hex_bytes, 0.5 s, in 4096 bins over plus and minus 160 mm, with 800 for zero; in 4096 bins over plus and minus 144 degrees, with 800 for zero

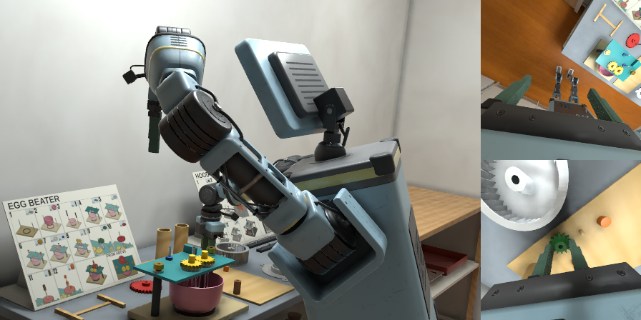R -48 685 2204, 0 100 0, 51 0 -86, 32. L -140 213 1436, 0 100 0, 26 0 97, 110. Base. Camera 1544, 1 16 99, 100 -9 0

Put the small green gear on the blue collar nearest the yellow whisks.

7FF7FB84A800800800B58800800800800800800000800800800
